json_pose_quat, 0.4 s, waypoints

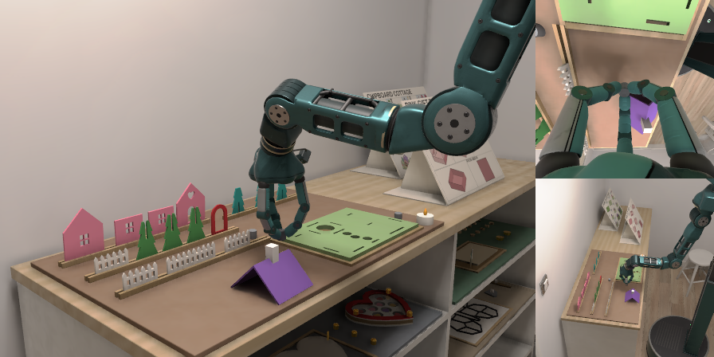R 466 143 879, -5 -5 -100, -98 21 4, 11, tips 0 -15 152, 12 7 152, -12 7 152. Base. Camera -281 689 1193, 80 -55 -23, -57 -82 -1
{"arm": {"position": [0.466, 0.143, 0.879], "rotation": [0.033, 0.629, -0.777, 0.002], "gripper": 0.011, "thumb": [0.000, -0.015, 0.152], "index": [0.012, 0.007, 0.152], "middle": [-0.012, 0.007, 0.152]}, "base": [0.000, 0.000, 0.000]}

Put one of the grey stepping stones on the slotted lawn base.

{"arm": {"position": [0.472, -0.003, 0.876], "rotation": [0.059, 0.603, -0.796, 0.007], "gripper": 0.000, "thumb": [0.000, 0.005, 0.140], "index": [-0.013, -0.007, 0.133], "middle": [0.013, -0.007, 0.133]}}
